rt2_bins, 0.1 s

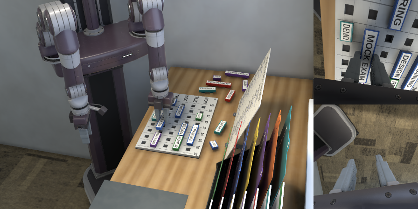R 317 -188 77, 0 0 -100, 90 -43 0, 42. L 320 132 42, 0 0 -100, 67 74 0, 24. Base. Camera 1584 -374 1106, -75 29 -59, 41 91 -8

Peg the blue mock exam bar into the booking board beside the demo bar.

0 128 128 128 128 128 128 141 127 128 127 128 128 128 255 128 128 128
